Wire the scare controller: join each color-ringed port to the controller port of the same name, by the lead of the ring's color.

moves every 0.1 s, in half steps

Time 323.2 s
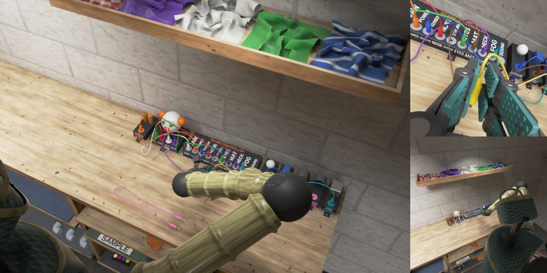C548 R502807475542559569589487457012e544693374

R501496608543496483500e484560575
R505502607541496484500e480562576
R507510606541496487500e480570573
R511518605542496488500
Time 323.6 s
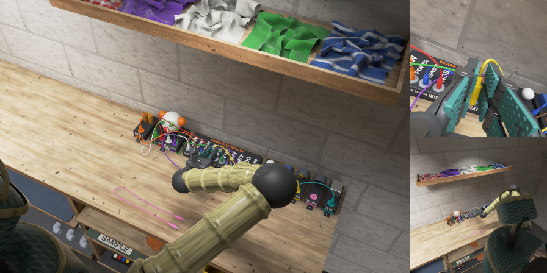C548 R502806499545530584589491456012e539706390

R515532599541496490500
R518550581538496492500
R518568560532496495500
R514576533520498496500
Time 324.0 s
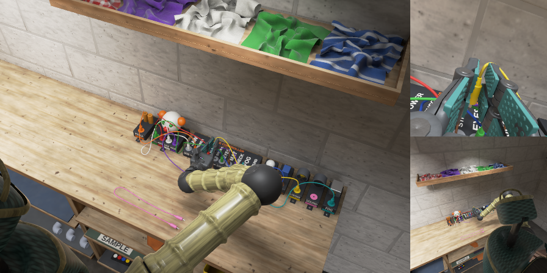C548 R504816517543503590590499457012e535727404

R508574509e485564528
R501556494e490534516
R497532487
hold
